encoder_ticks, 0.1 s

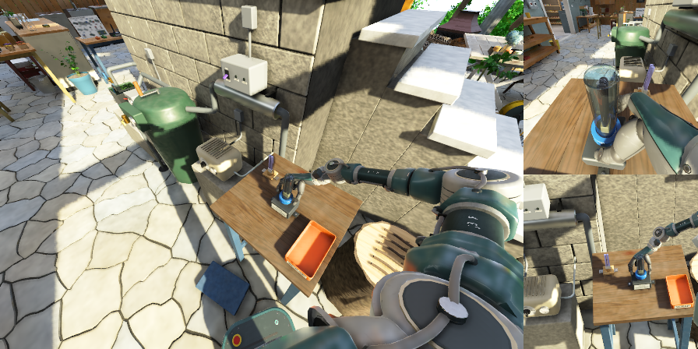R joints 62 71 -95 87 -36 33 144, 488 -264 83, -21 55 -81, 94 34 -1, 73, tips 15 2 125, 23 91 126, 6 91 126, -10 40 66, -22 40 59. Torso joints 770. Base. Camera 127 -32 689, 63 -21 -75, -32 -95 0
2751,2859,966,3040,1637,2419,3686,73,15,2,125,23,91,126,6,91,126,-10,40,66,-22,40,59,770,0,0,2048

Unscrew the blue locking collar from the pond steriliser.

2820,2912,842,3168,1528,2180,3927,74,15,3,125,24,92,126,6,92,126,-10,40,66,-22,40,59,770,0,0,2048
